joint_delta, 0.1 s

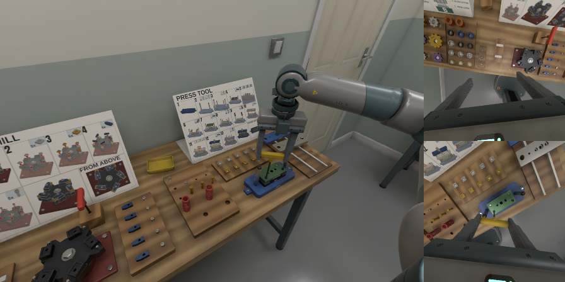R joints 88 70 -80 116 -87 97 -102, 505 -412 982, 0 0 -100, -53 -85 0, 77. L joints 112 76 -80 128 -65 111 -98, 391 401 1126, 0 0 -100, 41 -91 0, 128. Torso joints 682. Base. Camera 134 -34 1421, 73 -31 -61, -39 -92 0

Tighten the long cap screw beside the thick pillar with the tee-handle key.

R495498505495502503773490 B500500500
